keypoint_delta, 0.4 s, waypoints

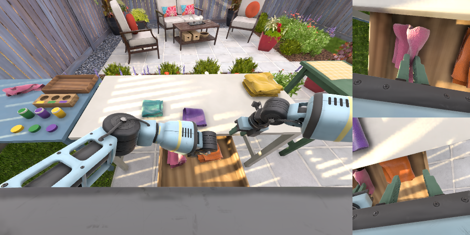R 295 501 302, -16 97 18, 99 16 1, 48. L 36 607 259, -41 89 21, 91 43 -1, 10. Base. Head 0 52. Camera 1361, 0 78 62, 100 0 0

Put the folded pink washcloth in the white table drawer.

L516522508510502502517509502 E501500
